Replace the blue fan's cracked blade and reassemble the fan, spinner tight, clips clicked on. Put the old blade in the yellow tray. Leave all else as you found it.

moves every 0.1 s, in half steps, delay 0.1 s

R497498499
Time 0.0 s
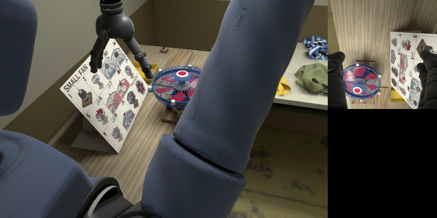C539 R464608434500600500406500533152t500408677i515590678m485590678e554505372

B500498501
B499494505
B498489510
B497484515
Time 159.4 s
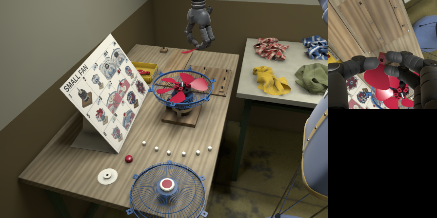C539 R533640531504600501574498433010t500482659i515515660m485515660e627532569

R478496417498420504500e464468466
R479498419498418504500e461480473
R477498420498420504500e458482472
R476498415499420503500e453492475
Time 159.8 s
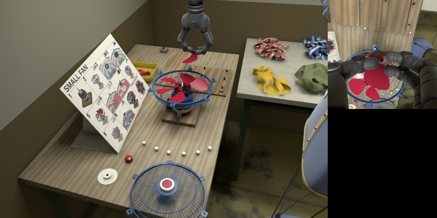C539 R528639513501600502599499488010t500482659i515515660m485515660e618524561

R477498413499420503500e452500476
R477504413499418503500e451496472
R478510417501420502500
R479528419501422502500
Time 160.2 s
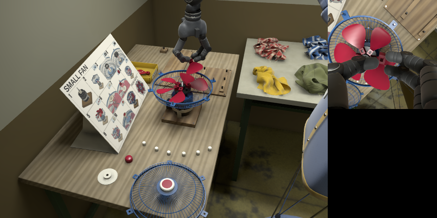C539 R523640496499600502589500546010t500482659i515515660m485515660e607522553

R481544426501430502500
R486552449501452502500e451516484
R494546475498476501500e470520498
R501528490498492501500
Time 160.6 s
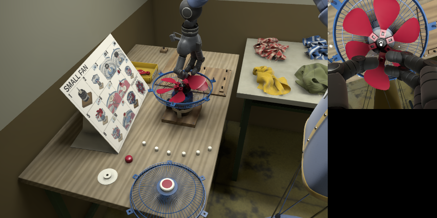C539 R519649483497600503561499579010t500482659i515515660m485515660e596523548

hold
Rt500507496i500494497m500495497
hold
R501498497
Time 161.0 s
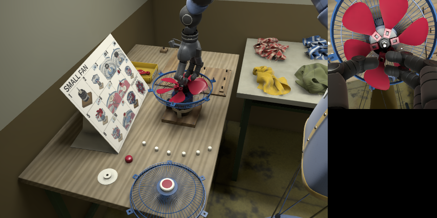C539 R519652483497600503560500580010t500482659i515515660m485515660e595524548

hold
hold
R501500497
R501500497
hold
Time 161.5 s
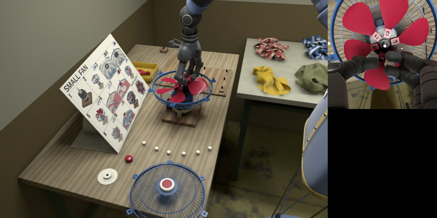C539 R519652483497600503560500580010t500482659i515515660m485515660e595524549

hold
R502508499497500502500
R503518498495502503500
R504522500495502503500
R502520499497500502500
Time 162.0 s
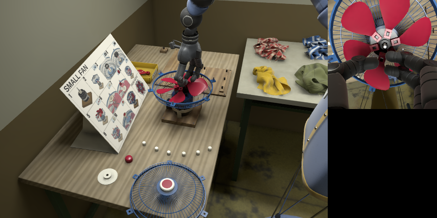C539 R519655483496600500560502580010t500482659i515515660m485515660e596528552

R501518497497500502500
R500514496
R501512497
R501512497
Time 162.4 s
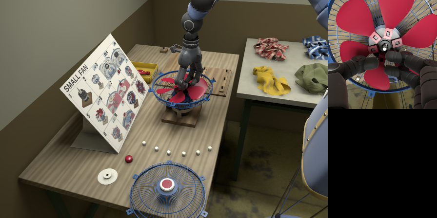C539 R519659483495600498560505580010t500482659i515515660m485515660e595531554

R502508496
hold
Rt500508496
Rt500509495m500494497
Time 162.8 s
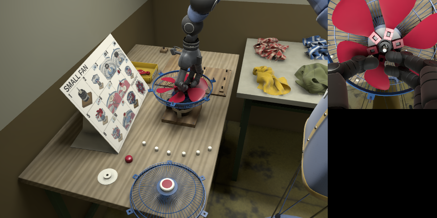C539 R519661483494600498560505580010t500482659i515515660m485515660e595531554

Rt500507496i500495498m500495498
Rt500502498i500498499m500498499
Rt500499500i500501500m500501500
Rt500498500i500502500m500503500
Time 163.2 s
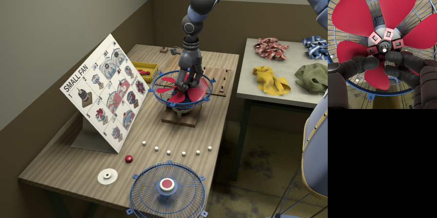C539 R519661483495600498560505580011t500481659i515515660m485514660e595531554

Rt500496500i500504500m500504500
Rt500496500i500505501m500505500
Rt500497500i500505501
R502498499i500504501
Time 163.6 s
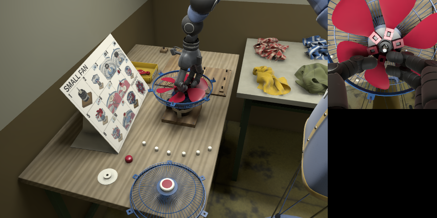C539 R519661483495600498560505580018t500478659i515517659m485519660e595531554

Ri500504501
hold
Ri500503501
hold
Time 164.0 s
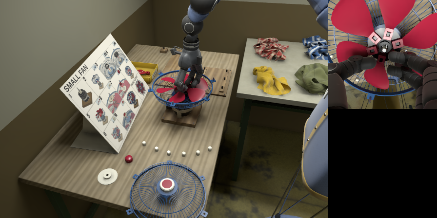C539 R519661483495600498560505580021t500477659i515521660m485520660e595531554

R501498497
R503488501501500497500
R506480506501500494500
R509486513503500493500i500500501e507490496
R511500517503500493500t500501500i500499500e501496497
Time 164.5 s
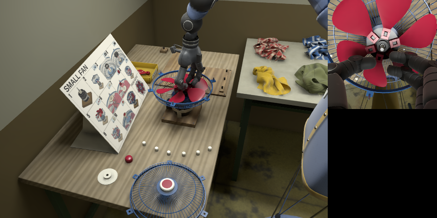C539 R520658485498600499560502580022t500477659i515522660m485520660e596529553

R506510510
R502512503501500497500
R502508499
hold
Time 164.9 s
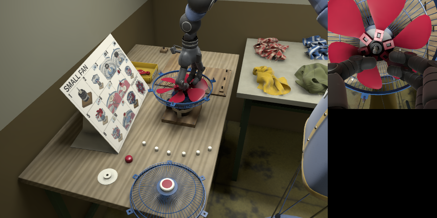C539 R521661487500600500560500580020t500478659i515521660m485520660e595530553

hold
R502484496t500497500i500502500m500503500
R498466494t500491500i500509500m500508500
R484450479i500508500m500508500
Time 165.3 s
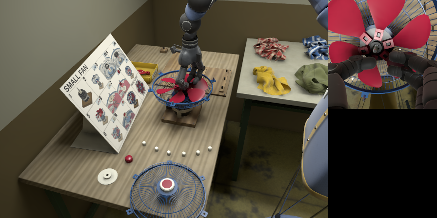C539 R521658486500600500560500580026t500475659i515523660m485523660e596529553

R467448460t500495500
R442460435e449478443
R425476417502502499500e427484428
R417488408e416496421
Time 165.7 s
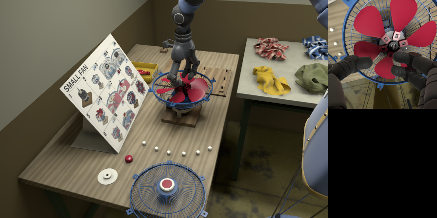C539 R510649475501600500561500579037t500470659i515529660m485528660e586524541

R418496410e418506424
R418498410e420510423
R419500412e423514421
R421508410499502503500e424520418
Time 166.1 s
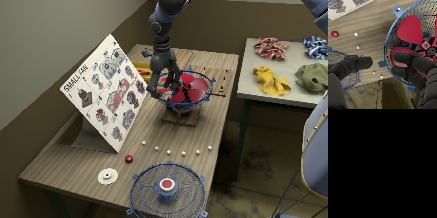C539 R492649456501600501561499579037t500470659i515529660m485528660e569525523

R420518409
R422536415
R425552420501500502500
R429562422
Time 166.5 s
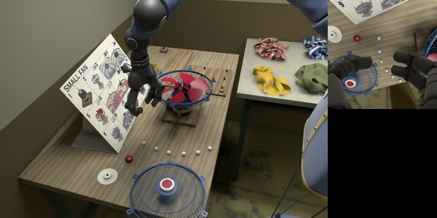C539 R475656438502600501562498578037t500470659i515529660m485528660e552532504

R431562423501502502500
R431560423
R431560423e442560414
R431564423e446564409
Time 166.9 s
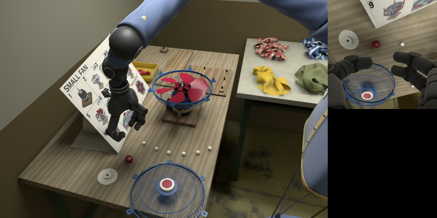C539 R460670422502600501563498578037t500470659i515529660m485528660e539544485

R432568425e450570408
R437572431500502504500
R443574441
R459560458e466576448
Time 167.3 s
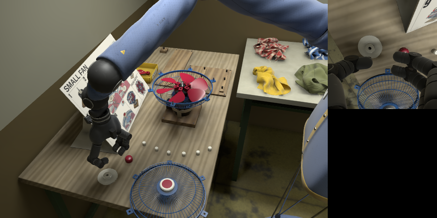C539 R446685407502600501563498577037t500470659i515529660m485528660e529559466

R474540471e475566473
R487518487e486542490
R498504497
hold
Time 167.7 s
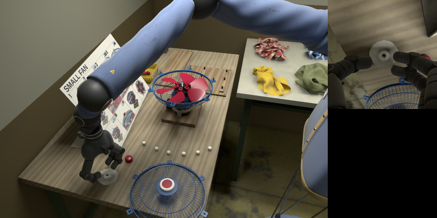C539 R442691403501600501564498577037t500470659i515529660m485528660e526567462

hold
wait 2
R503498501
R504498502
hold
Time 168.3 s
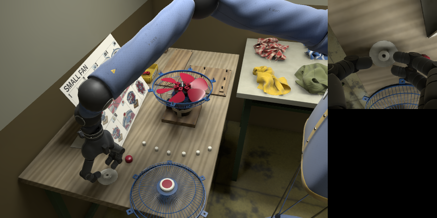C539 R442691403501600501563499577037t500470659i515529660m485528660e526567463

hold
hold
R502510499
R503522498
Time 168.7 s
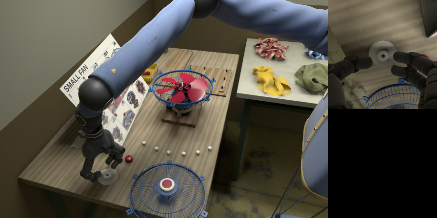C539 R442691404501600501563499577037t500470659i515529660m485528660e526567463

R503528498
R502524499
R503522501500500500500
R504518500
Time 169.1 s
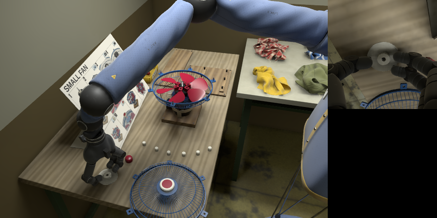C539 R442697403501600501563498577037t500470659i515529660m485528660e525571463

hold
R502500499
hold
hold
Rt500505500i500496500m500496500
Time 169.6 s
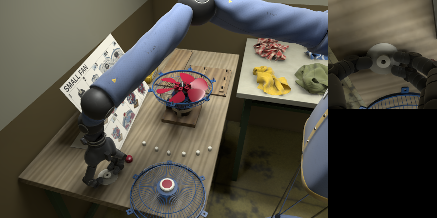C539 R442699403501600501563499577036t500470659i515529660m485528660e525572463

Rt500506500i500489500m500490500
Rm500495500
Rt500503500i500495500m500495500
Rm500496500
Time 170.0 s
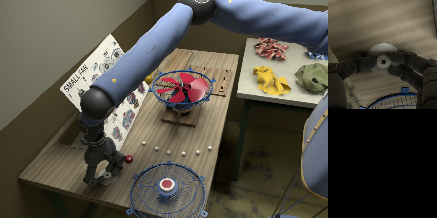C539 R442699403501600501563498577023t500476658i515520660m485522660e525572463

Rt500502500
Rt500503500
Rt500499500i500499500m500499500
Rt500502499i500497499m500497499
Rt500505497i500494497m500495497
Rt500508496i500493497m500493497
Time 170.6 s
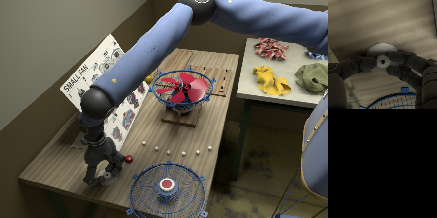C539 R442699403501600501563498577018t500478658i515519660m485518660e525572463

Rm500494497
Rt500508497i500493497m500493497
hold
R503494501i500492497m500492497
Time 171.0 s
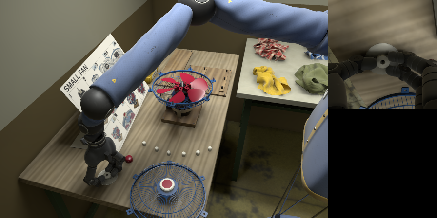C539 R442699403501600501563498577017t500479658i515519660m485518660e525572463

R504480502
R507462507
R523438521t500506498i500493497m500493497
R541420538t500505498i500494497m500494497
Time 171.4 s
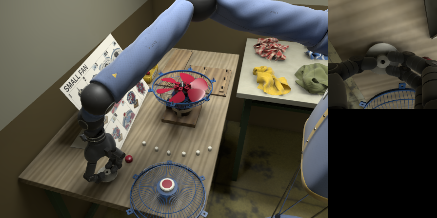C539 R444692405501600501563498577017t500479658i515518660m485517661e527566467

R555410552i500495497m500495497
R566408562t500504499i500496498
R573416569t500503499m500496498
R579424575
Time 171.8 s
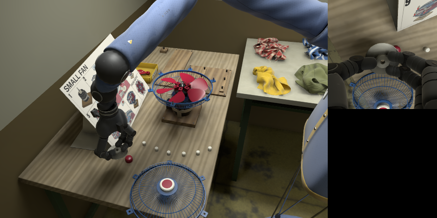C539 R457674418499600501563499577017t500478658i515518660m485517660e535551485

R579430575500500496500i500497498m500497498
R579430575t500503499
R581430574e562444579
R582430576
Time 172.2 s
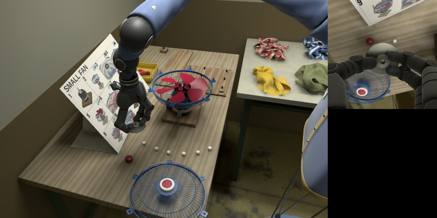C539 R474659434500600501563499577017t500478658i515518660m485517660e549538505

R583436577m500496498
R584448579t500504498i500496498
R589466583
R591482586e576484584
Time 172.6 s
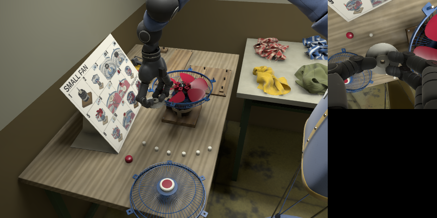C539 R492648451500600501563499577017t500478658i515518660m485517660e566530525

R595492589e578490585
R593496585e580496584
R593498585
R588498581
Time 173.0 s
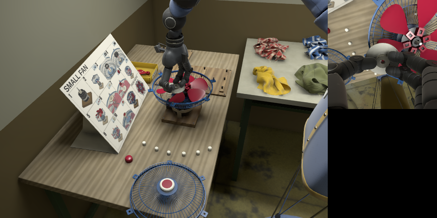C539 R511648470500600501563499577017t500478658i515518660m485517660e584528543

R569502563
R546506542
R524504518
hold
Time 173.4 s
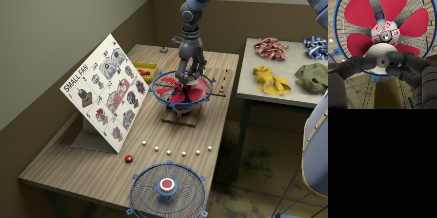C539 R522649481501600501563499577017t500478658i515518660m485517660e595530553

hold
R502498499502500499500
R499500503
R487504513e499504503
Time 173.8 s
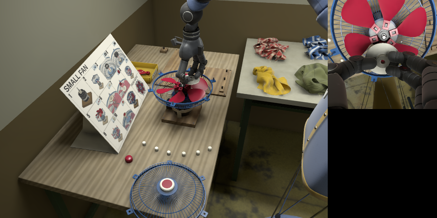C539 R522649481501600501563498577017t500478658i515518660m485517660e594530553

R470508524e496510505
R462516529498500501500e491520508
R465524527e490524511
R480522517e492520510
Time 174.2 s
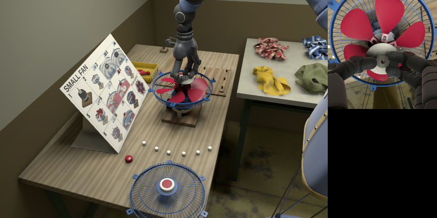C539 R515653487501600500563499577017t500478658i515518660m485517660e593533553

R495516503500500500500e493516507
R502514496e494512506
R502516496m500495498
R503524498t500506498i500494497m500494497
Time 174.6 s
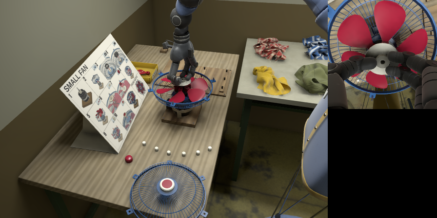C539 R514656488502600500563499578017t500478658i515518660m485517660e591535554

R502522499
R502512499
Rt500506498i500495498m500495497
Rt500505498i500496498
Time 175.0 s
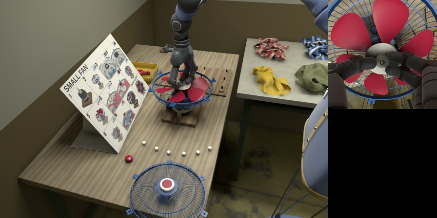C539 R514660488501600500563499578017t500478658i515518660m485517660e590537554

hold
Rt500504499i500497499m500496499
Rt500501500i500499500m500499500
Rt500499500i500501500m500501500
Rt500498500i500502500m500502500
Rt500497500i500504500m500504500
Rt500496500i500505500m500505500
Rt500493500i500508500m500509500
Rt500493500i500507500
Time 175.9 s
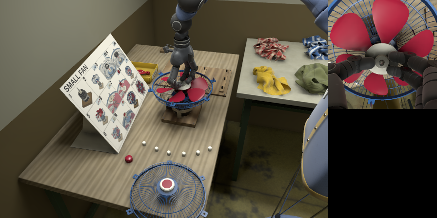C539 R514660488501600500563499577025t500474658i515522660m485521660e590537555

Rt500493501i500506500
Ri500504500m500503500
Rt500495500
Rt500500501i500500501
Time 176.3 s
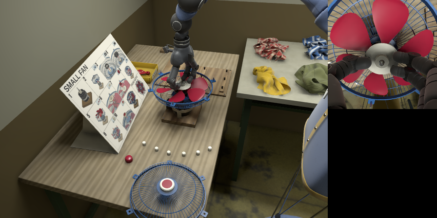C539 R514660488501600500563499577038t500467658i515529660m485527660e590537555

Rt500501500
Rt500503500i500499500
Rt500503500
Rt500504499i500498499m500498499
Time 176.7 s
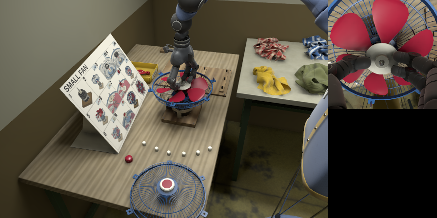C539 R514660488501600500563499577037t500468658i515528660m485528660e590537555

Rt500507498i500496498m500495498
Rt500509497i500493498m500493498
R501496497m500494498
R501480497t500497502i500503502m500504502
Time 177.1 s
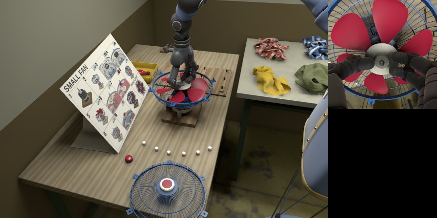C539 R514660488502600500563499578023t500476656i515522658m485522658e590537554

R498460494t500494503
R486448478500498500500
R469450456500494500500t500498501e478472462
R445466429501490502500e444478439
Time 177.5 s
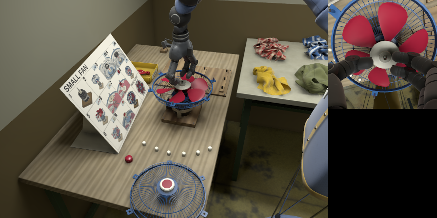C539 R511651484501600500562499579034t500471659i515527660m485527660e589532550

R427486409503486501500e421490425
R419498400502484499500e410500415
R420500397500484500500e415502412
R423500399499486503500e422506412
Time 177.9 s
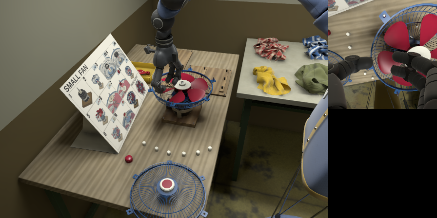C539 R494649464502600501553498585034t500471659i515527660m485528660e571529531

R424506401499486503500e424512411
R425524406499486503500
R428544411501486502500
R435566418501486502500
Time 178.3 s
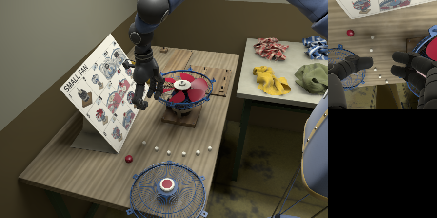C539 R478654444502600502544498590034t500471659i515527660m485528660e555533511

R441580424499488503500
R446588430499490503500
R446590430499490503500
R453594438499490503500
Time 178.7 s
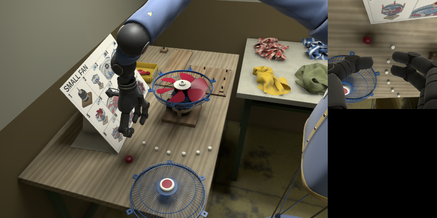C539 R465673429502600502536498593034t500471659i515527660m485528660e540547495

R464594452500492504500
R479578471e467556467
R491558487e479538482
R499530498499500503500e491522497
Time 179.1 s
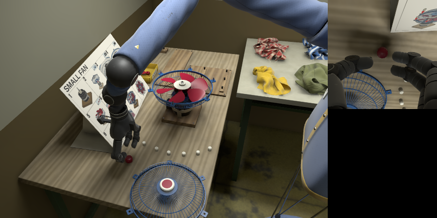C539 R460690422502600502533497595034t500471659i515527660m485528660e533557487

Re497512502
hold
hold
R502512499
